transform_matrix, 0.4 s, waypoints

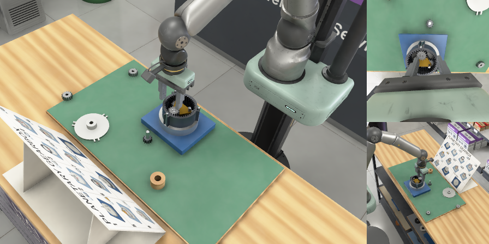R 496 -103 128, -1 1 -100, 10 -100 -1, 46. Camera 1027 360 866, -51 -40 -76, -68 73 8
matrix: 0.995 0.097 -0.006 0.496 0.097 -0.995 0.007 -0.103 -0.005 -0.007 -1.000 0.128; gripper: 0.046

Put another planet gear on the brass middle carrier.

matrix: 0.999 0.033 -0.004 0.451 0.033 -0.999 -0.001 -0.251 -0.004 0.001 -1.000 0.125; gripper: 0.047
